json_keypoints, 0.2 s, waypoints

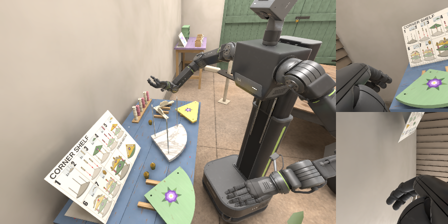R 528 -470 286, 63 -37 68, 54 84 -5, 42, tips 12 12 105, 20 66 106, 5 67 105, -8 34 55, -18 33 50. L 421 381 178, 35 -35 -87, -93 -7 -35, 81, tips 13 10 103, 18 -89 104, 3 -90 105, -11 -90 102, -24 -88 86. Base. Camera 728 619 729, -23 -80 -55, -95 30 -4
{"right": {"points": [452.5, -425.9, 204.0, 511.7, -495.7, 287.5, 544.8, -443.8, 284.7], "thumb": [12.4, 12.1, 104.5], "index": [19.6, 66.2, 105.6], "middle": [5.1, 66.6, 105.4], "ring": [-8.2, 33.8, 55.4], "little": [-18.2, 33.0, 49.9]}, "left": {"points": [378.6, 423.6, 281.8, 373.6, 377.9, 160.1, 467.6, 384.7, 195.3], "thumb": [12.7, 10.3, 103.3], "index": [17.7, -89.0, 104.3], "middle": [3.3, -89.5, 105.3], "ring": [-10.6, -90.1, 102.1], "little": [-23.6, -87.9, 85.7]}, "base": [0.0, 0.0, 0.000]}

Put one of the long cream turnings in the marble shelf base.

{"right": {"points": [469.5, -406.6, 197.5, 519.4, -499.0, 263.2, 552.0, -449.6, 279.4], "thumb": [12.7, 12.3, 104.5], "ring": [-8.5, 34.2, 55.5], "little": [-18.1, 33.0, 49.8]}, "left": {"points": [379.2, 423.0, 281.8, 374.3, 377.3, 160.1, 468.3, 384.1, 195.3]}, "base": [0.2, -0.4, 0.001]}
